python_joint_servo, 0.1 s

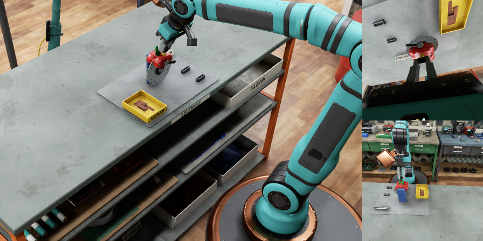R joints -12 -16 116 -4 57 10, 568 90 175, 41 2 -91, -5 100 0, 17. Camera -399 1029 1071, 51 -54 -67, -70 -71 4
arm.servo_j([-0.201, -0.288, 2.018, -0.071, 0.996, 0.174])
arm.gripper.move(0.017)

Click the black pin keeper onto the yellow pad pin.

arm.servo_j([-0.201, -0.288, 2.024, -0.071, 0.991, 0.175])
arm.gripper.move(0.000)
